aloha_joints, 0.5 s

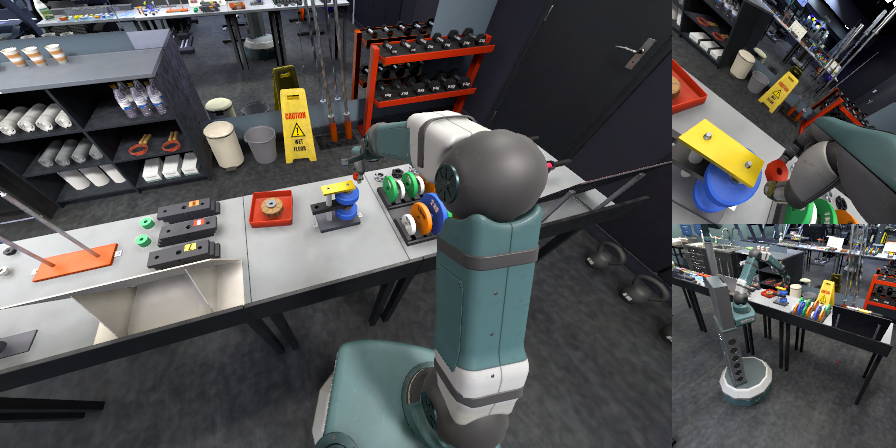R joints -21 27 95 20 0, 635 236 998, 0 0 -100, 93 36 0, 14, tips 15 25 124, 15 65 125, 6 44 63. Torso joints 599. Base. Head 11 53. Camera 13 187 1543, 60 12 -79, 19 -98 0
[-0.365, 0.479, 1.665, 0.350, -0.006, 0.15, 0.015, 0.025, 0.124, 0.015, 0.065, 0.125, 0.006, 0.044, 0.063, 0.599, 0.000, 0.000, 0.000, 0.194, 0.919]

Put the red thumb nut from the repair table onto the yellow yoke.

[-0.418, 0.479, 1.676, 0.337, -0.002, 0.00, 0.016, 0.035, 0.122, 0.017, 0.055, 0.122, 0.006, 0.044, 0.063, 0.599, 0.000, 0.000, 0.000, 0.194, 0.919]
